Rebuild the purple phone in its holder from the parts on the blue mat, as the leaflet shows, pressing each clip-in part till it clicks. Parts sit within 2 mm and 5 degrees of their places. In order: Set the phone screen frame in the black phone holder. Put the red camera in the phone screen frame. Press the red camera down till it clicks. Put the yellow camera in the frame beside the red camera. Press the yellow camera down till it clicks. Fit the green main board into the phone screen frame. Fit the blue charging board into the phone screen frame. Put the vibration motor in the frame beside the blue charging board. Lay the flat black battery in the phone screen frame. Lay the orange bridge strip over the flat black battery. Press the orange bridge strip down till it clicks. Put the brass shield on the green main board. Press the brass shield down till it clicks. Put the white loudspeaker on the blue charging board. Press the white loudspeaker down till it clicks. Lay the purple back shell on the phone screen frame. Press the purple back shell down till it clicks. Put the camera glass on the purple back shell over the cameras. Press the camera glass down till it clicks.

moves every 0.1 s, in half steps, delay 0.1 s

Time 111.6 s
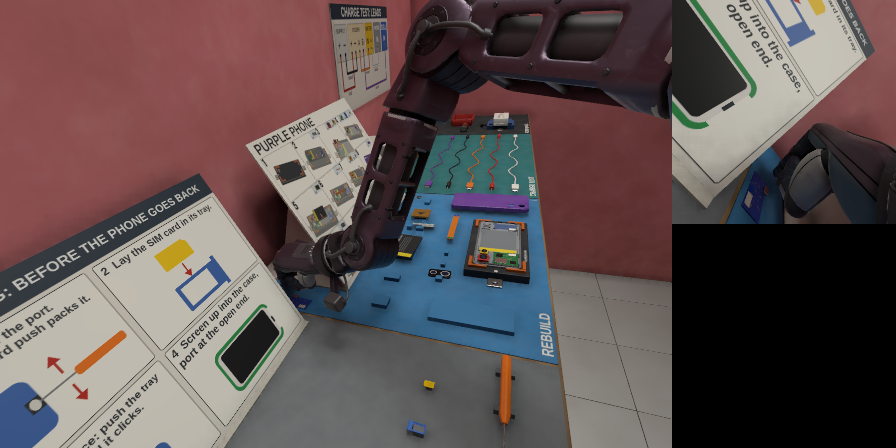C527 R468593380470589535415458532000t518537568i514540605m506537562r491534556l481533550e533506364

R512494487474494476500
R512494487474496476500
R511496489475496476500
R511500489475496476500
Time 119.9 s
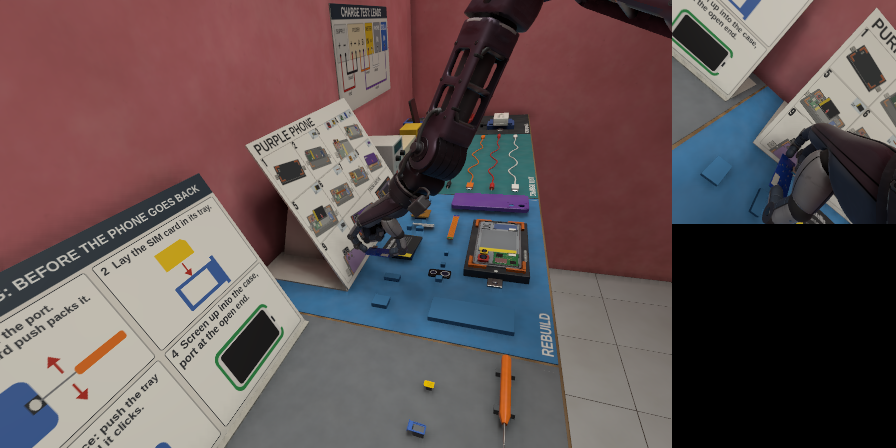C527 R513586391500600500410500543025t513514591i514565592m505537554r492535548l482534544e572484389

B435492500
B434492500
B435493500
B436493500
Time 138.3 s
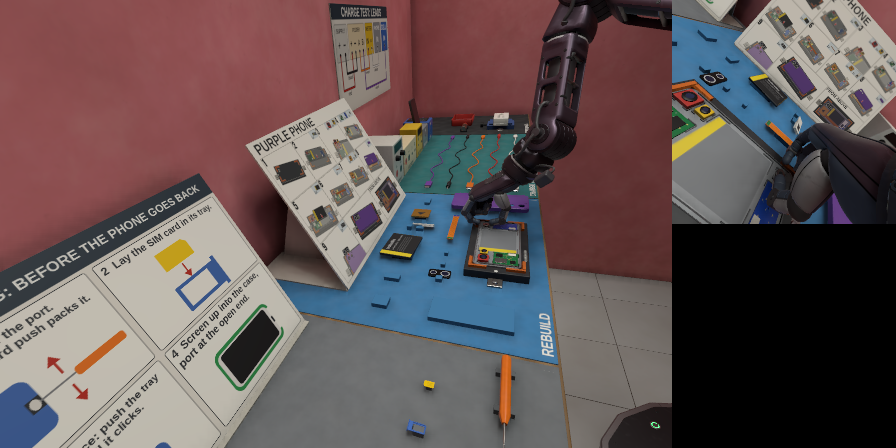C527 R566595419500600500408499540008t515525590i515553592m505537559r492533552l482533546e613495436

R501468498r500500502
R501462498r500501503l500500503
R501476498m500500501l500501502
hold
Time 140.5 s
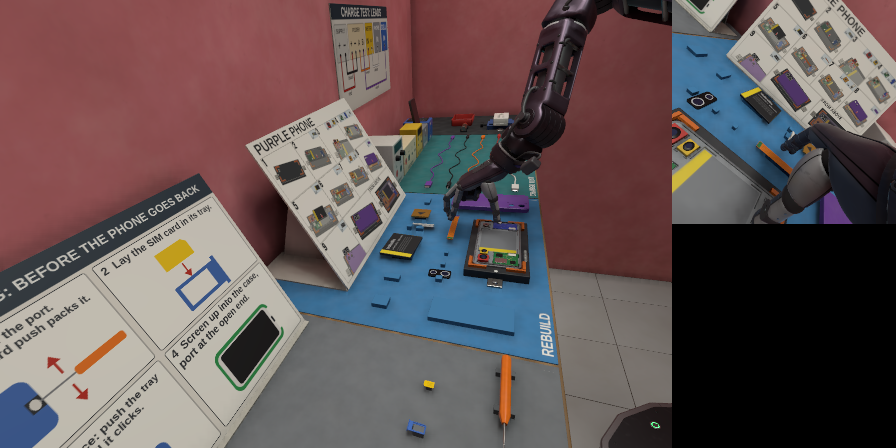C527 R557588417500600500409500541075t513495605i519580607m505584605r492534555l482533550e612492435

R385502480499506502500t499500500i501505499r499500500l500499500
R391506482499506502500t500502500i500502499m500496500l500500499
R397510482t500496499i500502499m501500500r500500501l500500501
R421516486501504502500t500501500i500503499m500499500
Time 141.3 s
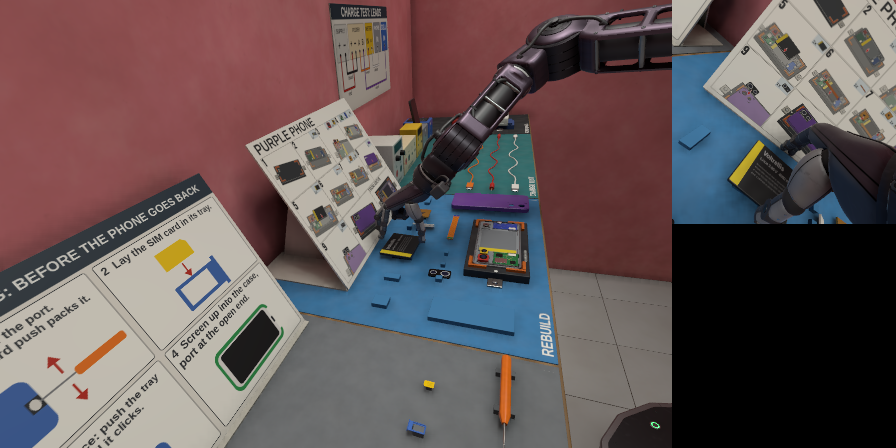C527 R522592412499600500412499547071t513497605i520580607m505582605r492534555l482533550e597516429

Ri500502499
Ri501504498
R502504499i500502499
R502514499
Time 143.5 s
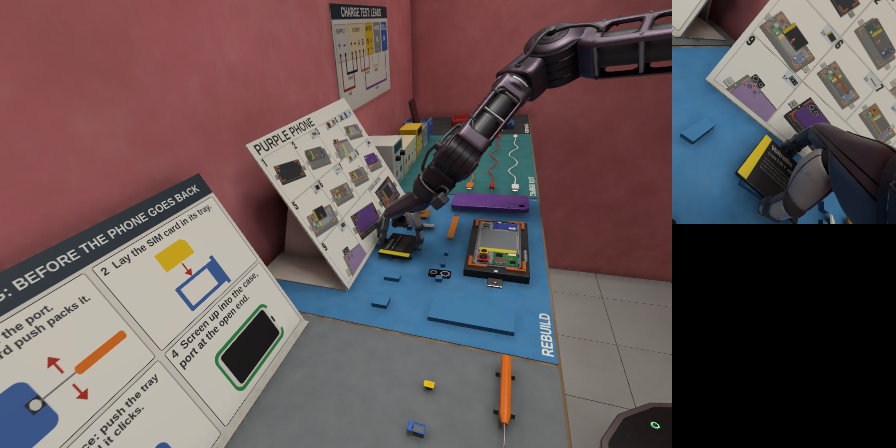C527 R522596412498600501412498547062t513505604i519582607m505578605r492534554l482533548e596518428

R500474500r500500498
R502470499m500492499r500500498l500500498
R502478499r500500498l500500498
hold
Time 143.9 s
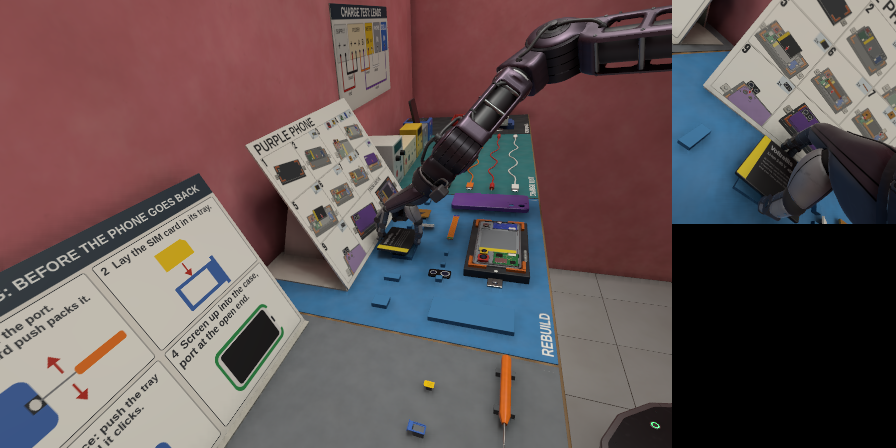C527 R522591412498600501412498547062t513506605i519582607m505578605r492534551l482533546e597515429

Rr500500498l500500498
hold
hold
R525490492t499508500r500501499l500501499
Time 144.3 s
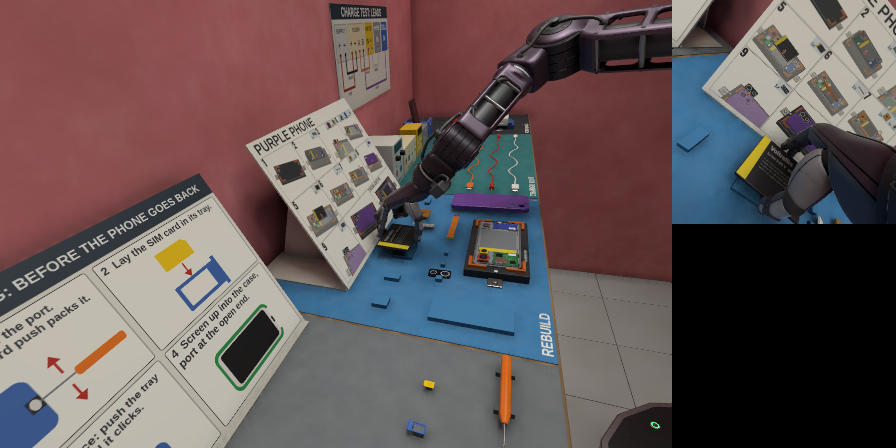C527 R522591412498600501412498547062t513505605i519582607m505578605r492534549l482533544e597515429

R551484487498496501500
R584482482498494501500
R605488480496494501500
R619494477495494503500r499501499l500501499
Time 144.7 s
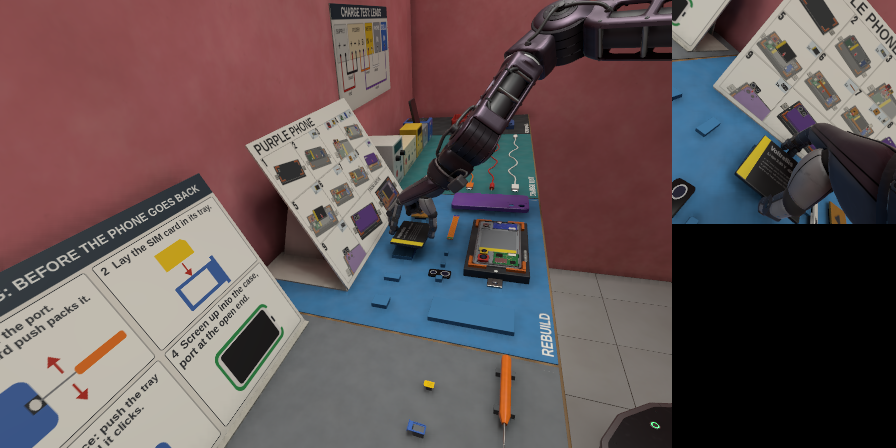C527 R534588409497600499410498544062t513505605i519582607m505578605r492535548l482534543e602504432

R621498476493494502500
R617500477494494500500
R608504478496494501500
R586508481496494501500
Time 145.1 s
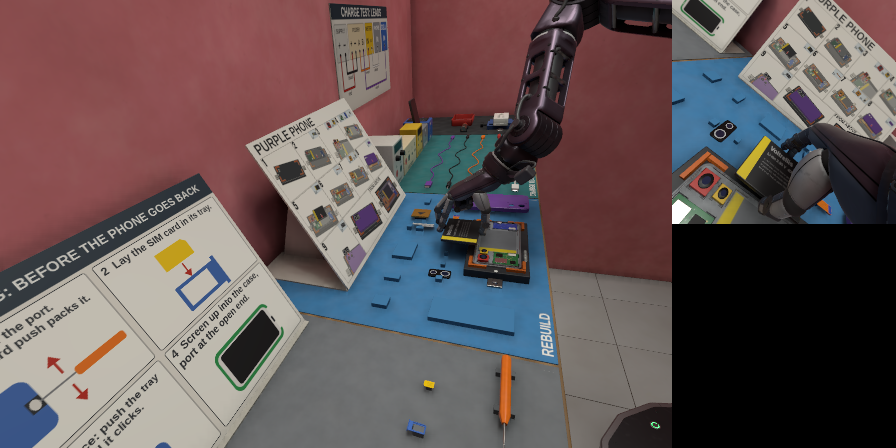C527 R554588405496600496409498541062t513505605i519582607m505578605r491535547l482535542e608496434

R560510486496494499500
R534508491
hold
hold
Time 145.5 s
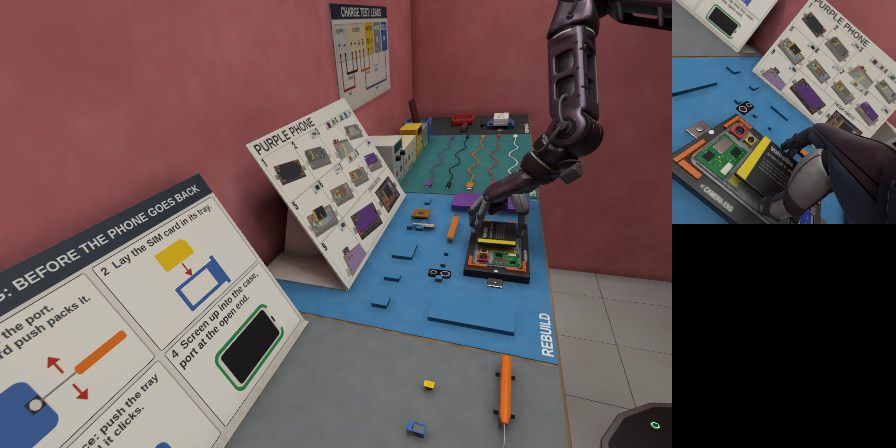C527 R567590403496600493407498538062t513505605i519582607m505578605r491535547l482535542e610494435

hold
hold
R498506499t500507500m500494500r500501500
R498510499t500505500i500501500m500495500l500500501
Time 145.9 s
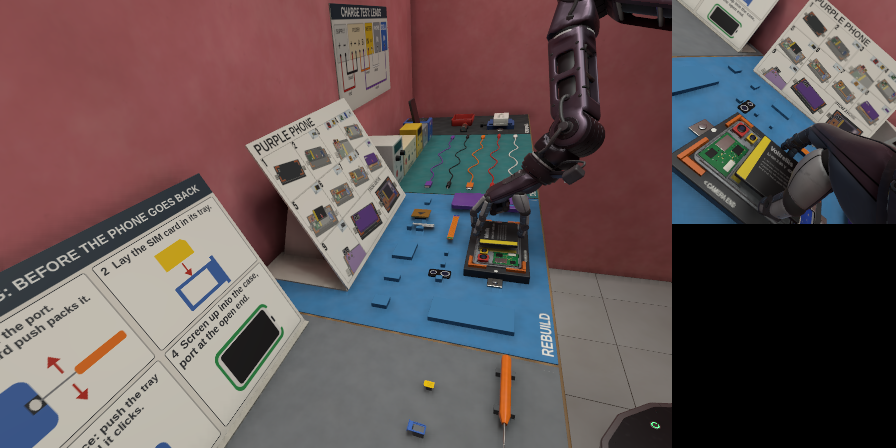C527 R568590403496600493407499538062t513505605i519582607m505578605r491536547l482535542e610494435

R499510498t500504500i500502499r500500501l500499501
R501506498m500496500r500499502l501499502
Rt499503500r500499502l501499502
Ri501503499r500499502l501499502
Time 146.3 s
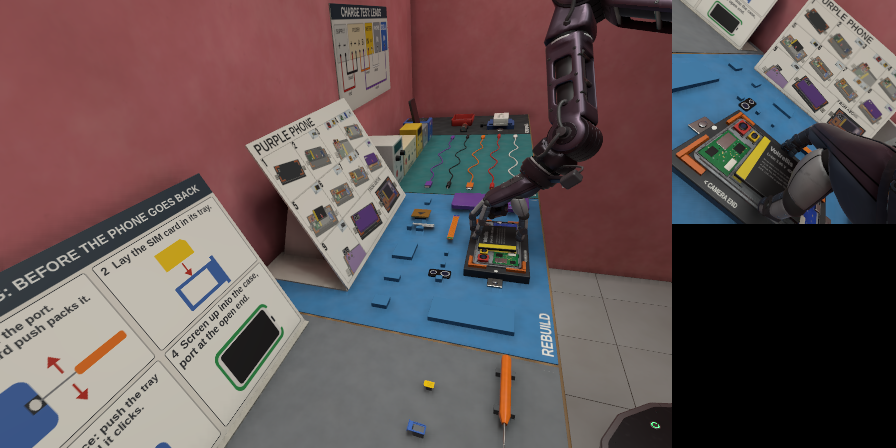C527 R567592403496600493407499538062t513505605i519581607m505578605r491535549l482534544e609495435

Rt499503500i501504499r500500502
Rl500500502
Rr500500501
Rt500501500i500501500m500498500l500500501
Rt500501500i500498500m500500501r500500499l500500499
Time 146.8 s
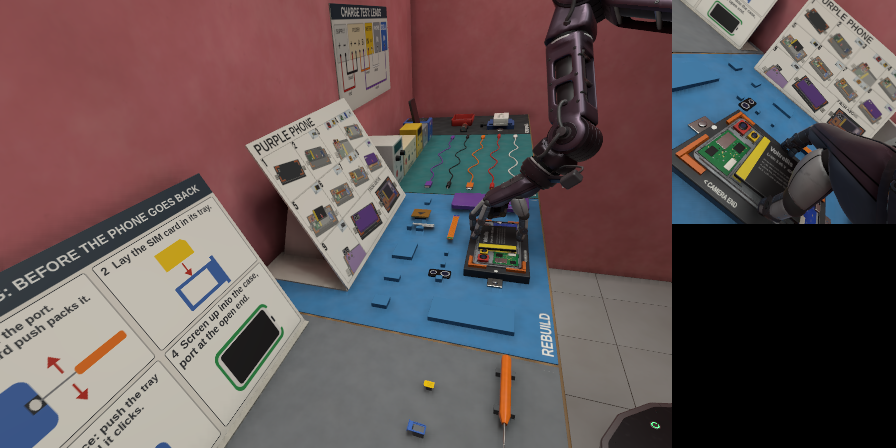C527 R567592403496600493407499538064t513504605i520583606m505578605r492535551l482534547e609495435

Rt500498500i499500500m500502500
Rt500498500i500498500m500502500
Ri500496501
Ri500493501
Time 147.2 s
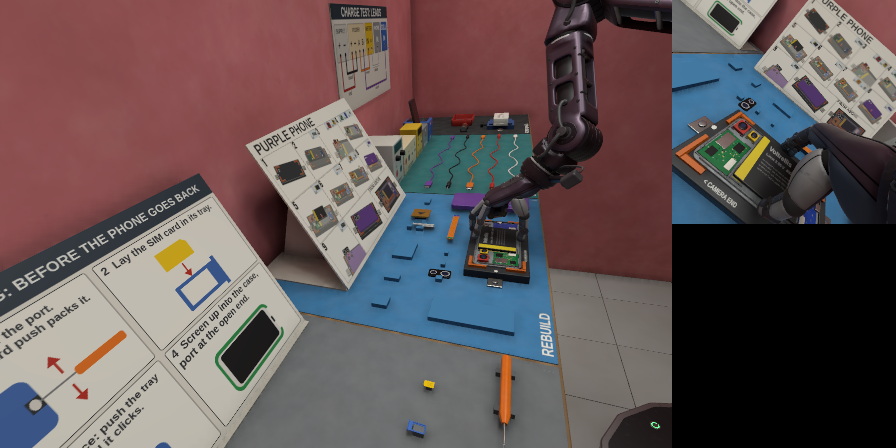C527 R567592403496600493407499538065t513503605i520580607m505580606r492535550l482534545e609495435

Rt500499500
Ri500496500
Ri500497500
Ri500497499
hold
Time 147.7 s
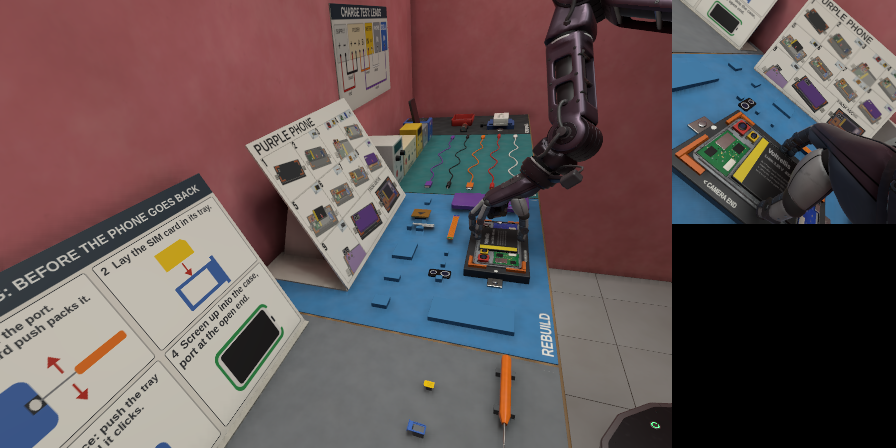C527 R567592403496600493407499538063t513502605i520576607m505580606r492535550l482534545e609495435

Ri500497500
Rt500502500i500505499m500496500r500499505l501499505
R499500496507504498500i500506499
R497500495514504494500m500496500
R497500497512504495500t500504500i501500500m500499500l500500501
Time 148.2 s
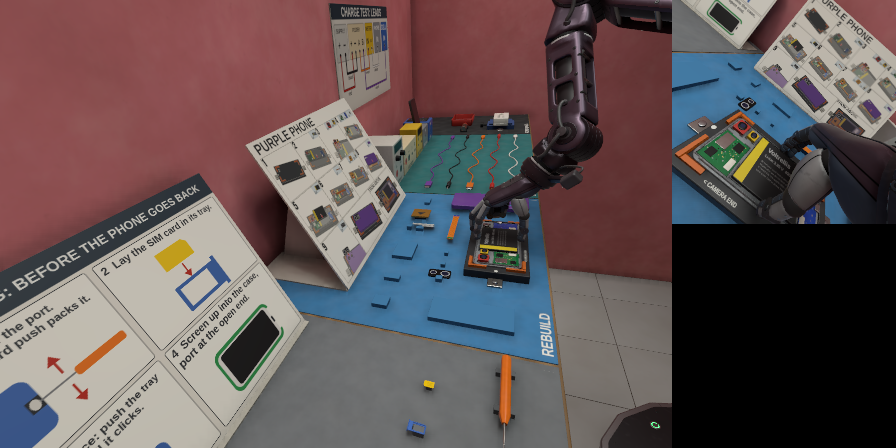C527 R567592403496600495408499538063t513503604i520579606m505578606r492534554l482533549e609496435

R499500498t500505500i500497500r500500499l500500498
R501500496502500501500r500500498
R502500494t500505500i500498500m500498500
Rt500505500i500498500r500500498l500501498
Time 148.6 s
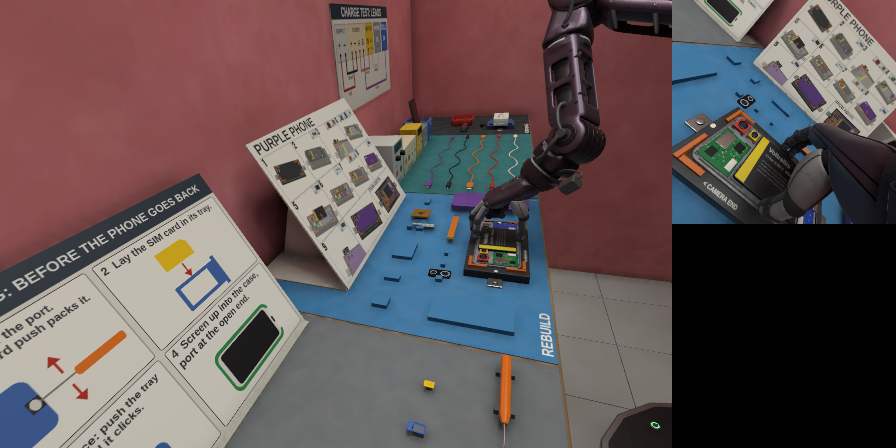C527 R567592403499600500408499540060t512504604i520578606m505577606r492534554l482533549e607497434

hold
R500500500t501505500m500497499r500501498
R498500501
Rm500496500
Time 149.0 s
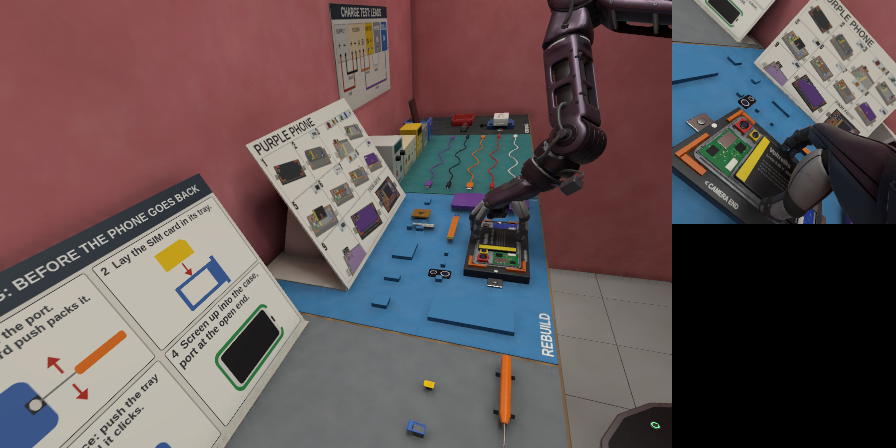C527 R567592403498600500408498540059t512505604i520577605m505577605r492534552l482534547e607497434

Rm500498500
R501500498t501504500
Rm500499500r500500501
Rt500503500
Rl501500501
Rt500502500i500501500m500500501r500500501
Rt500501500m500500501
Rt500501500i500499500m500500499r500500499l499500499
Rt500498500i500502500m500502499r500500499
Rt500496500i500504500m500505500
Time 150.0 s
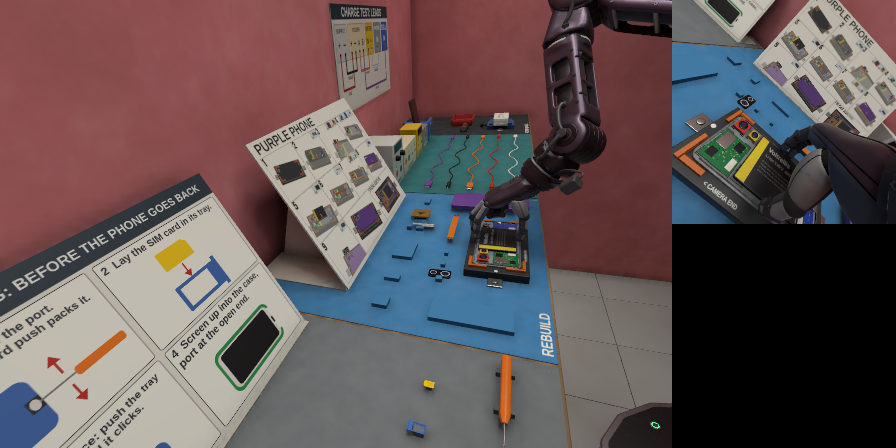C527 R567592403498600500408498540060t512504604i520577605m505576605r492535552l481534547e607497434

Rt500492500i500506500m500506500r500500501l500500501
Rt500492500i500502500m500504500r500500502l501499502
Rt500495500m500501500r500499502
Rt500499500i500499500r500499502l501499502
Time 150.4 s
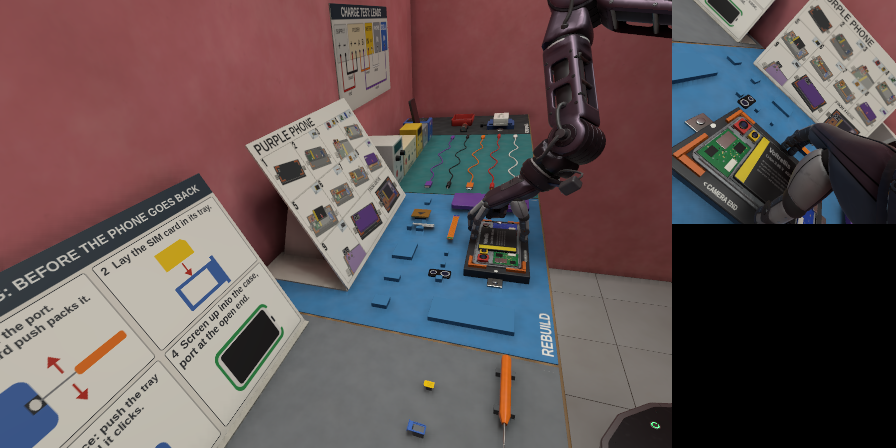C527 R567592403498600500408498540073t512496604i520581606m505581605r492534553l482533548e607497434

Rt500502500r500500502
hold
R501492498r500500501
R501476498
R501472498
hold
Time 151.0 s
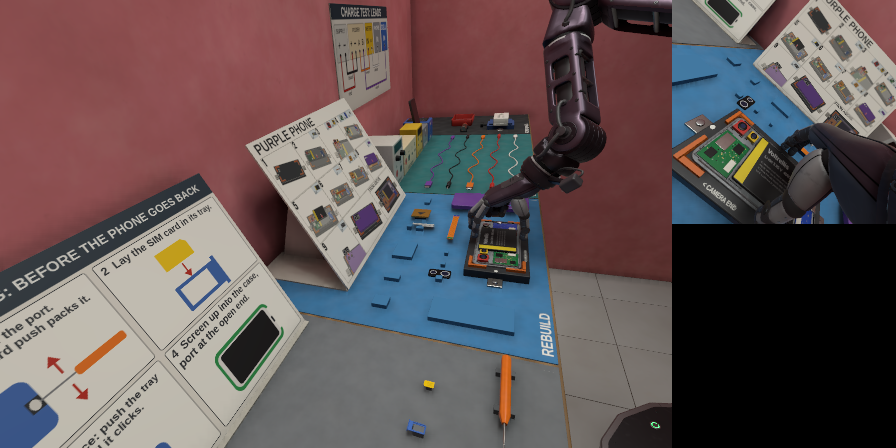C527 R567590403499600500408499540070t512498604i520581606m505581605r492534555l482532550e608496434

hold
hold
hold
Rt500499500i499502500m500495500
Rt500496500i497504500m499478494
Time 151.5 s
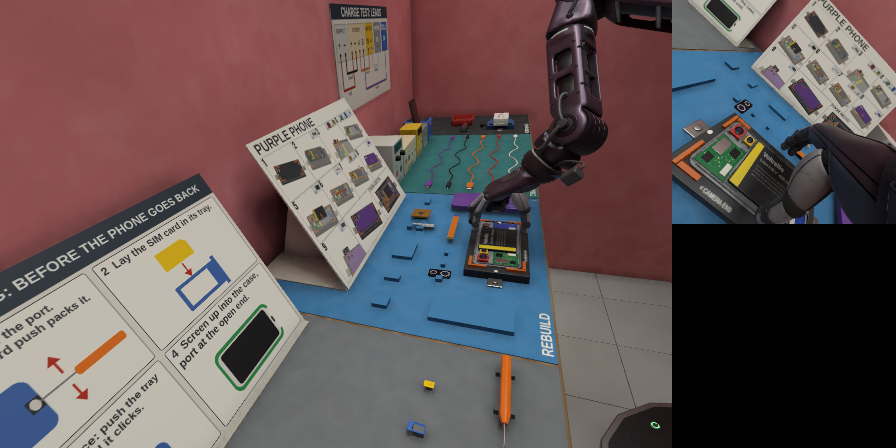C527 R567588403498600500408498540070t512498604i520581606m505581605r492534555l482532550e609494434

Rt500494500i494506499m499460475
Rt500493499i494506498m500463462
Rm501479468
hold
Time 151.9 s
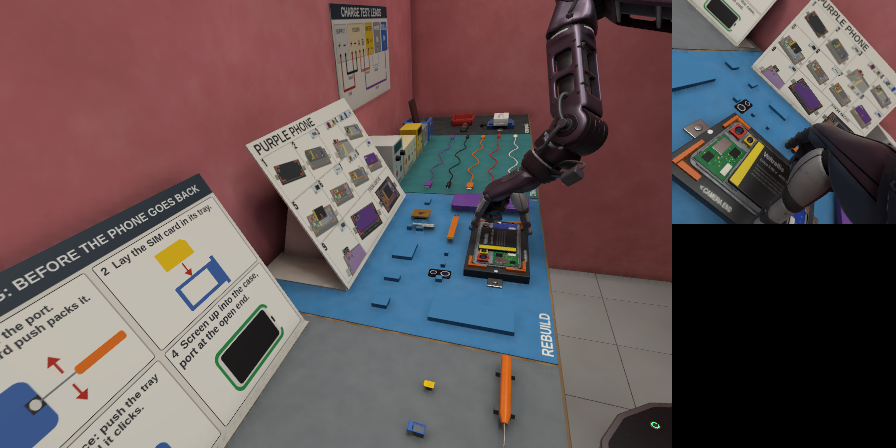C527 R567588403498600500408498540060t512491604i514588604m504539575r492534555l482532550e609494434

Rm500498494
Rm500500496
hold
R501498498t501505501i500494501
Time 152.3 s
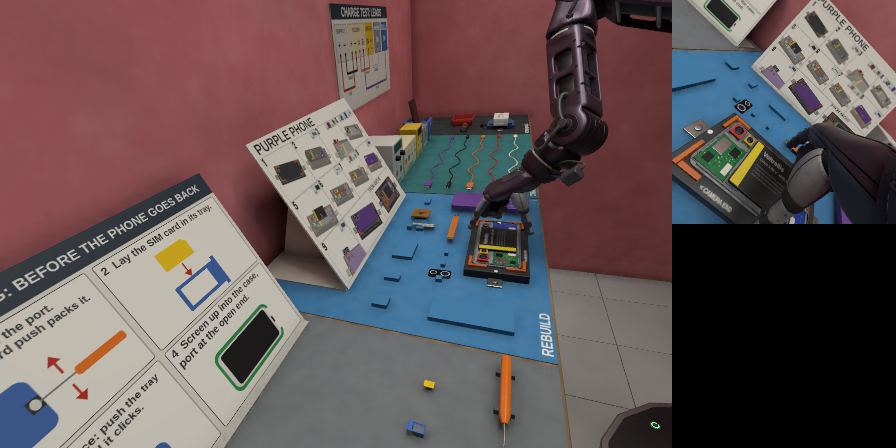C527 R567588403498600500408498540061t512490603i513589604m505537563r492534555l482532550e609494434

R498494501t501510499i500486495m500500499
R496492507t500512495i500483489
R493492510t500513488i500487487
R490494514t500511488i501490492
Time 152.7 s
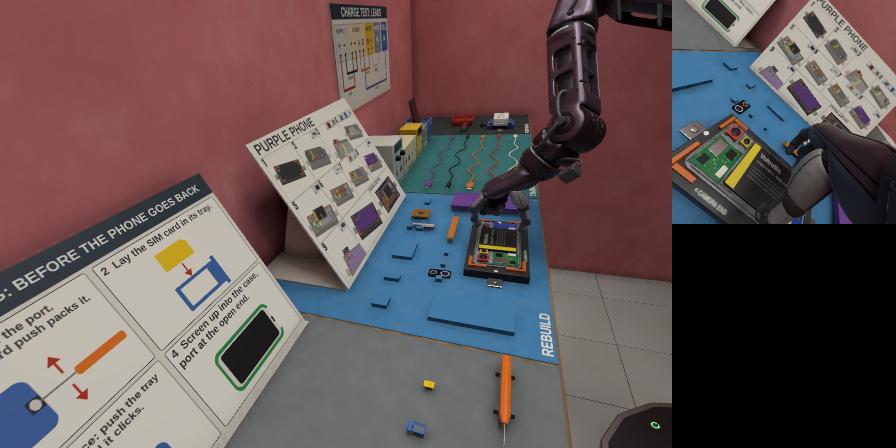C527 R566587404499600500408499540038t513503599i513570594m505537562r492534555l482532550e610493434

R486494519t501511491i501490497
R485496523t501511496i501489499
R484498527501500498500t500510499i500495500
R482498528t501510500i501495500
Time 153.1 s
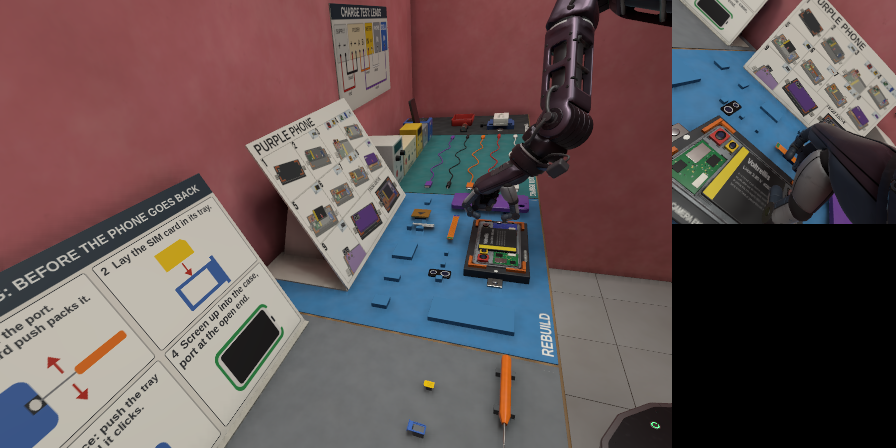C527 R563586409499600500408499540019t514517591i514559591m505537562r492534555l482532550e611491434

R479500531t499499500i500499500
R479502531t499497499i500498499m500500498r500500498l500501499
R479504531t500500499i500498500m500499500r499500500l500500501
R479504531t501503500m500500501r500500501l500500501
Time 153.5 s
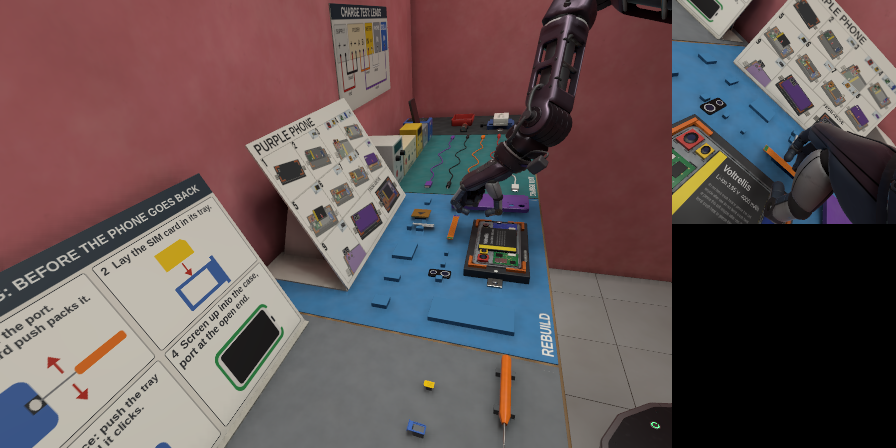C527 R559587415499600500408499540017t513518590i514557591m505537561r492534554l482533549e612490434

R479506529t501504500m500500501r500500501
R482510528500500500500t500501500
R482512526t500502499i500497499m500500498r500500499l500500499
R483512524t500502500i500499500m500501500r499500500l500501500
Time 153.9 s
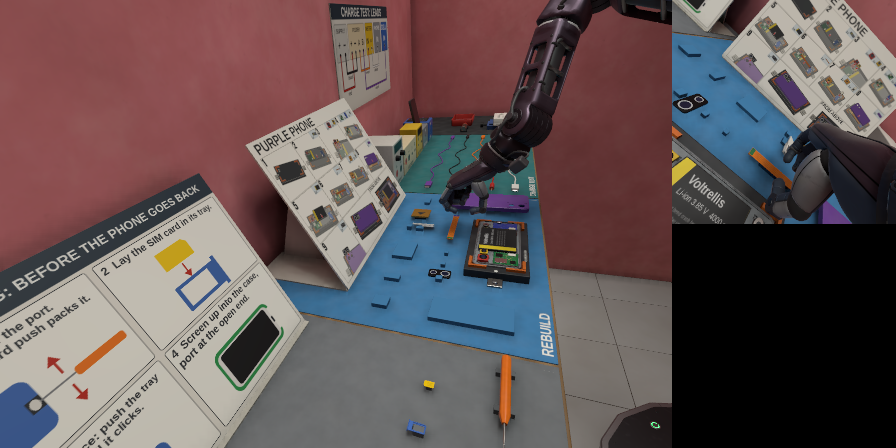C527 R555588421500600500408500540013t514521590i514556592m505536562r492534556l482533550e611490434

R486514519500500500500i500498499m500500499r500500499l500500499
R490514514i500501500m500500501r500500501l500500501
R493514510
R496514507
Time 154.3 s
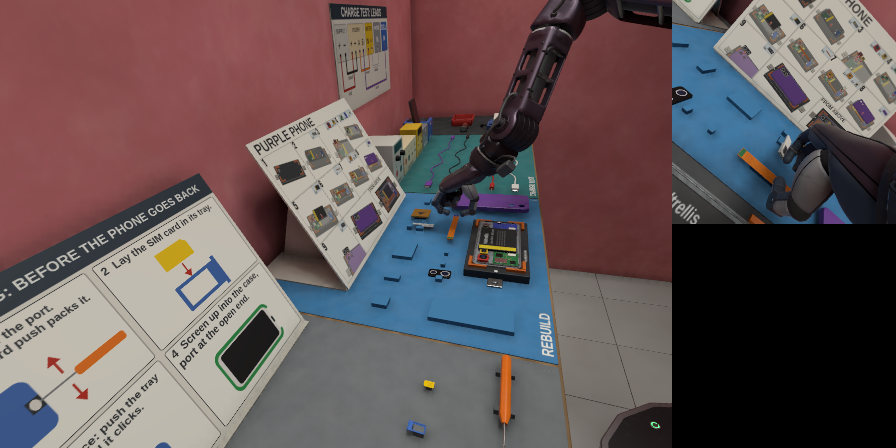C527 R552592425500600500408500540010t514523590i515555591m505536562r492534556l482533550e610493434

R499514502501500498500
R498510499
R498506499
hold
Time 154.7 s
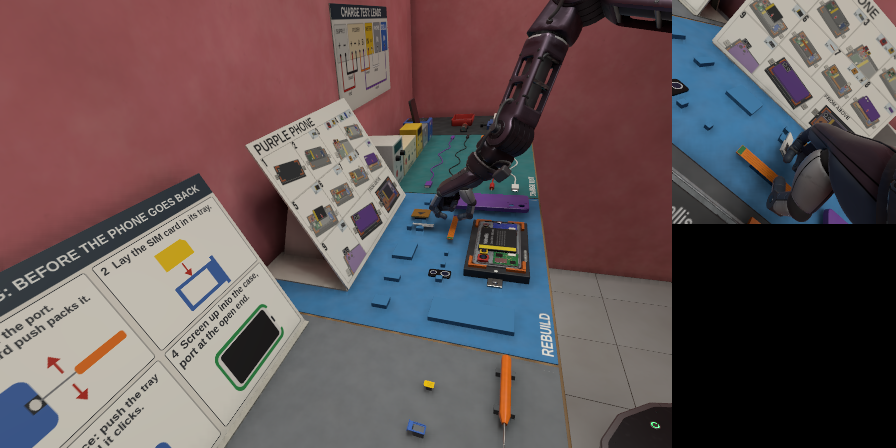C527 R552594426501600500408501539010t514523590i515555591m505537562r492534556l482533551e608495434

hold
hold
R503508497499500502500
R503518497
R501522496
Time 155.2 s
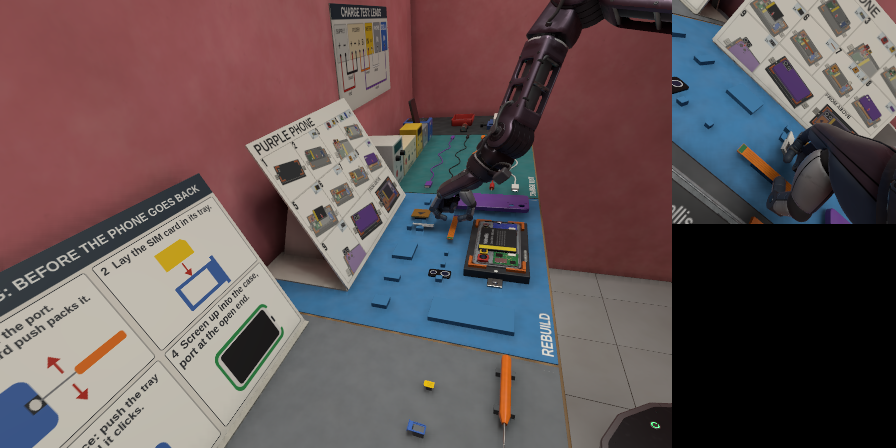C527 R552595426500600500408500539010t514523590i515555591m505537562r492534556l482533551e608496434

R501516498
R501508498502502501500
hold
R501500498500500500500
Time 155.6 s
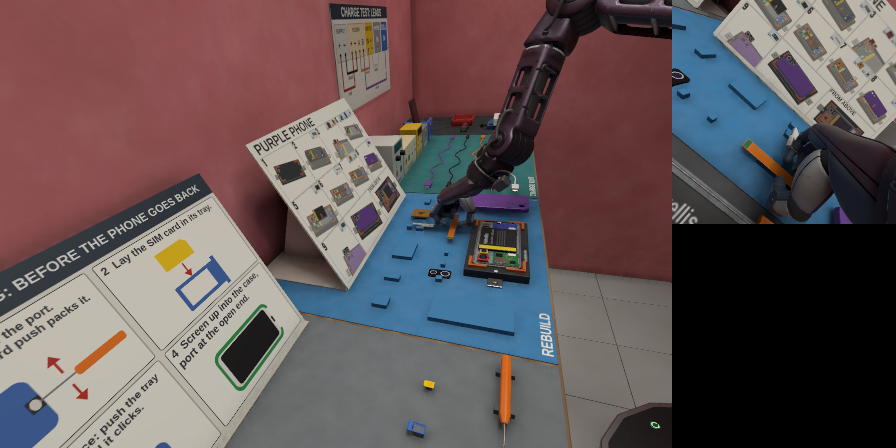C527 R552598426500600500408499540010t514523590i515555591m505537562r492534556l482533551e608499434

hold
hold
hold
Rt500505500i500496500
hold
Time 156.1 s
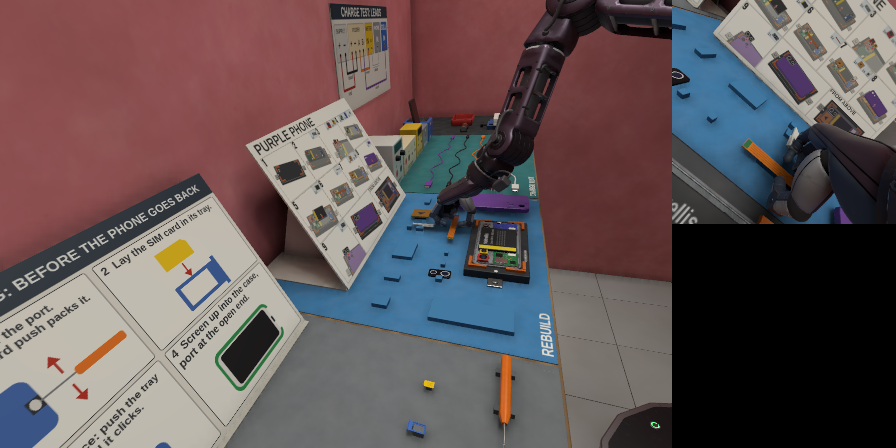C527 R552598426500600500408500540009t514524590i515555591m505537562r492534556l482533551e607499434

Ri500496500
Ri501495500
hold
Rt500496500i500495500
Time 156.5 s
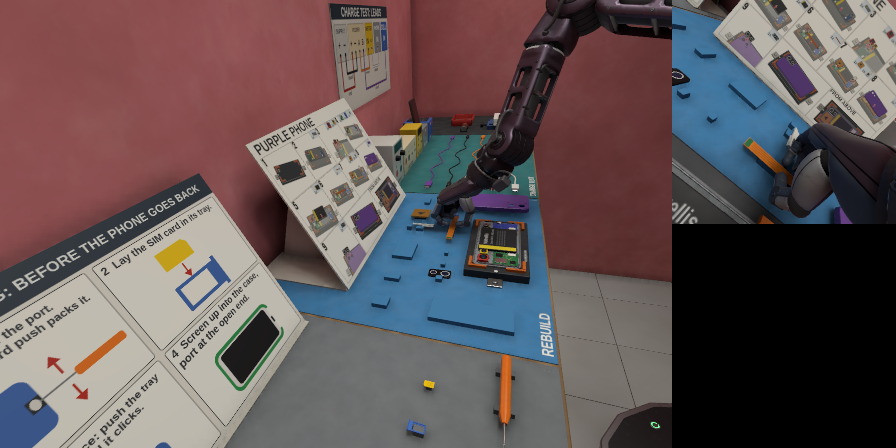C527 R552598426500600500408500540003t514528590i515550591m505537562r492534556l482533551e607499434

Ri500495500
Ri500495500
Ri501495500
Rt501503499i501498499r500500499l501500499
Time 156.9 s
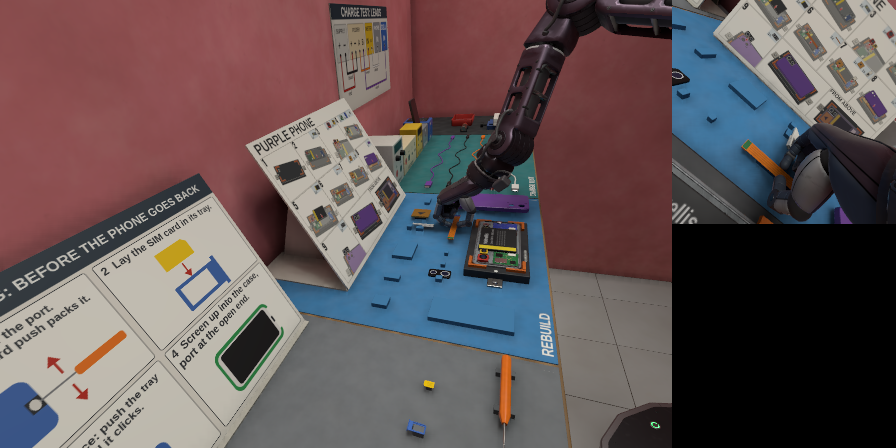C527 R552598426500600500408500540004t514524590i516545592m505536562r492534556l482533551e607499434

Rt501505498i501497497m500500497r500500497l501500498
hold
R501496498t500505499i500496498l501500498
R501490498m500500497r500500498l500500498
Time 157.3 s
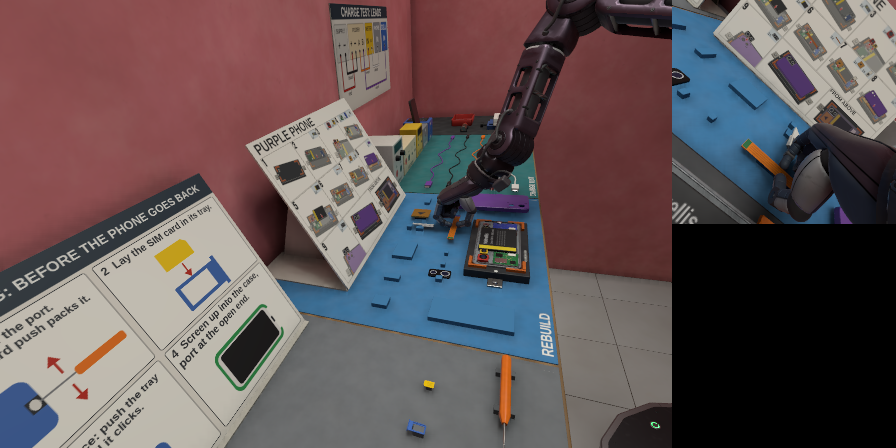C527 R552598426500600500408500540002t515526590i516546592m505537559r492534553l483533548e607498434

R501480498r500500498l500500498
R501472498m500500497r500500498l500500498
R501474498
R501486498t501505498m500500498r500500498l500501498
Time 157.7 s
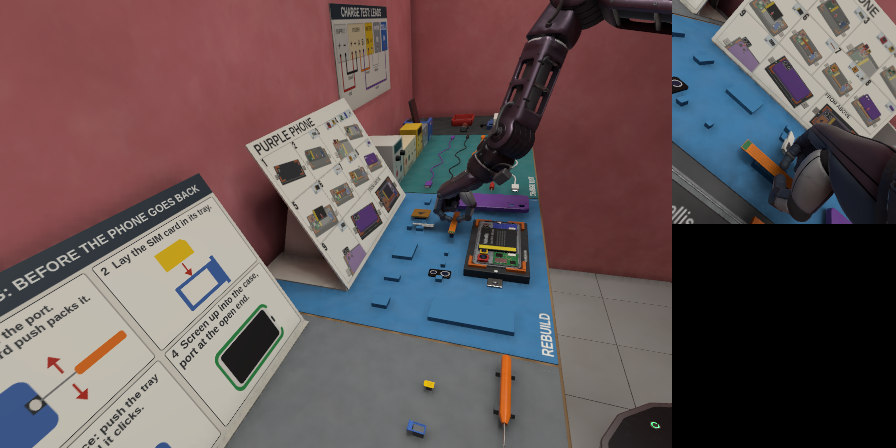C527 R552594426500600500408500540002t514526591i516545592m505537556r492534551l482533546e609495434

hold
hold
Rm500501499r500501499l500501499
R504496495
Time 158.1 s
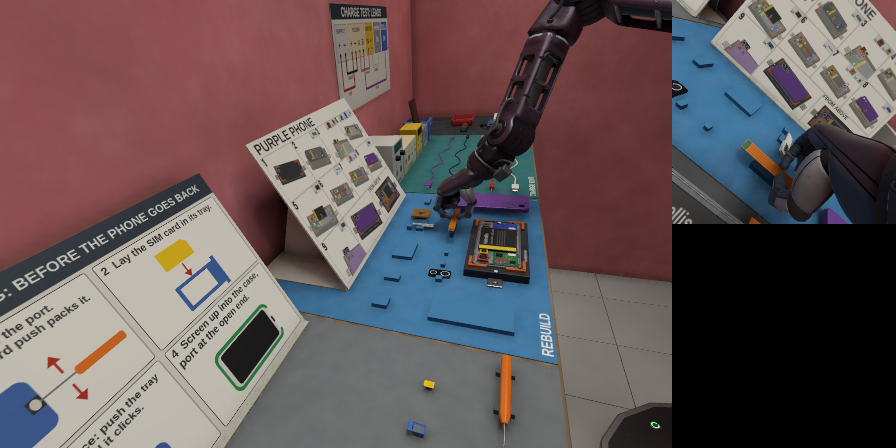C527 R552593426500600500408500540002t514526591i516545592m505537555r492534550l482534545e609495434

R514490481
R527482462
R546484438r500501499
R561490422
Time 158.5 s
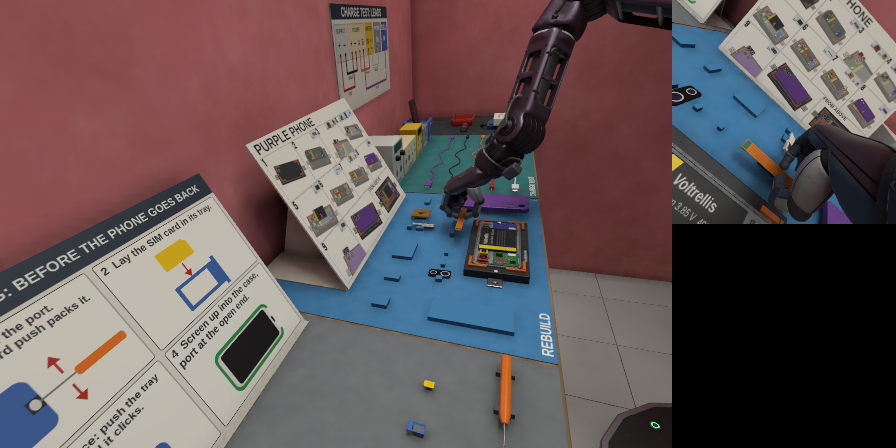C527 R556591421499600500408499540003t514526591i516545592m505538554r492534549l482535544e610493434

R565498416
R563502418
R549508435
R535512456501498498500
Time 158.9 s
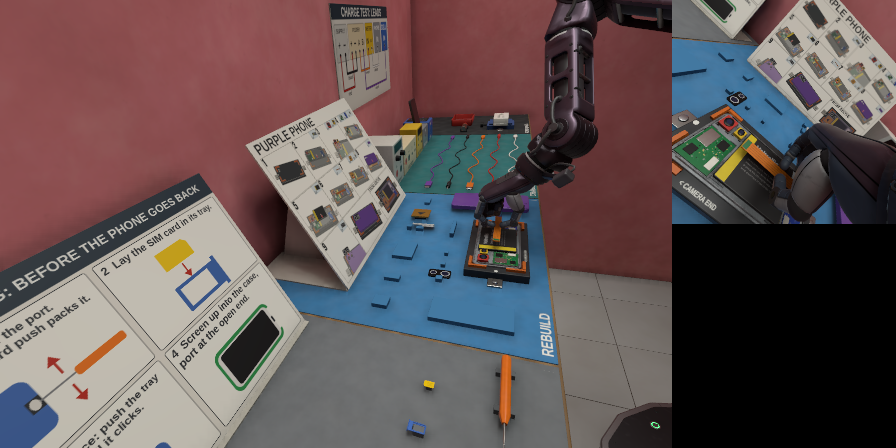C527 R569591404499600500408499540003t514526591i516545592m505538554r492535548l482535544e609496435

R517510476
hold
hold
hold
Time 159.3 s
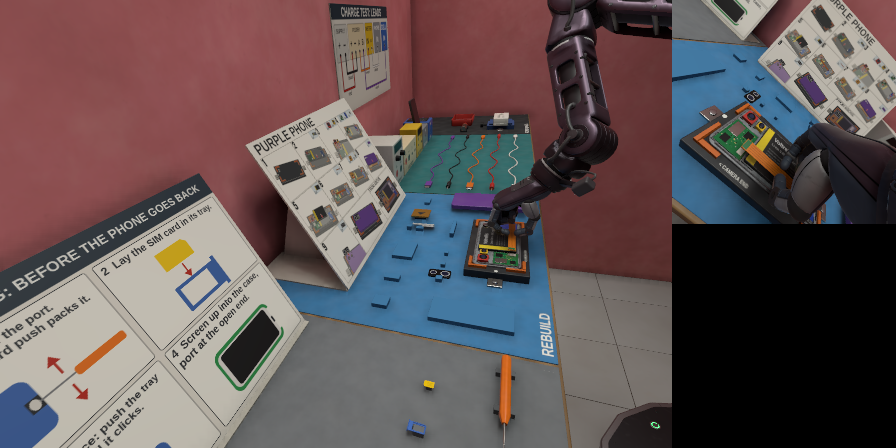C527 R571592401500600500408500539003t514526591i516545592m505538554r492535548l482535544e608498435

R502506499t501504498i501497498
R503512497498500499500m500500501
R501514496t500503498r500500501l500500501
R501512498i500498499m500499502r500500502
Rt500502499m500499502l501499502
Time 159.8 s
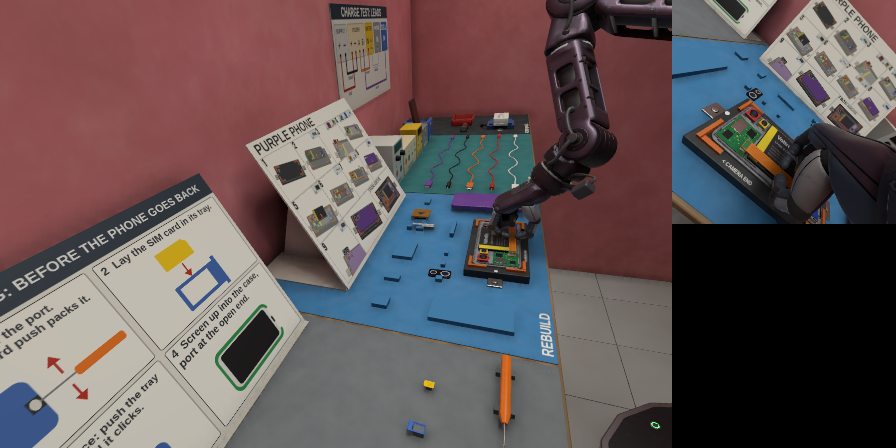C527 R572594401500600499408501539003t514526591i516545592m505538555r492535549l482535544e607500435

Rr500499502
Rm500500502
Rl500500501
hold
Rt500501500i500499500
Rt500500501i500499500m500500499
Rt500498500i500502500l500500499
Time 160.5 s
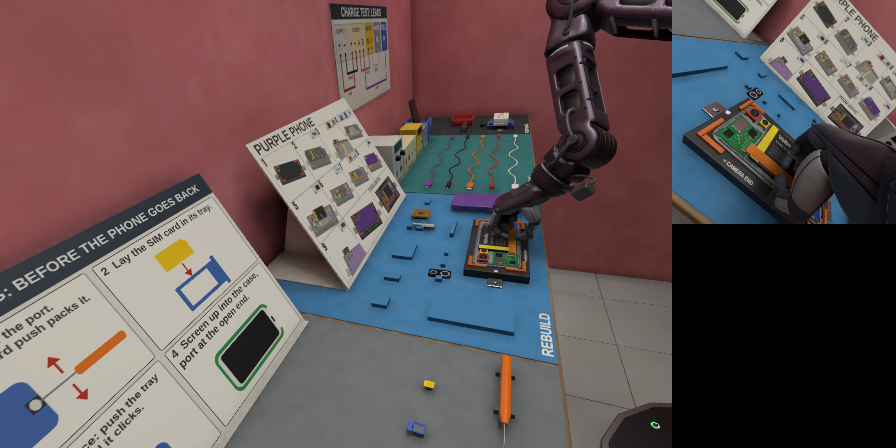C527 R572594401500600499408500539002t514526590i516546592m505537557r492534551l482534547e607500435

Rt500495500i500504500
Rt500492501i499511500m500500501r500500501l500500501
Rt500493501i498512501m500500502r500500502l500499502
Rt500497501i498512501m500500504r500499502
Rt500503500i498509501m500500504r500500502l501499502
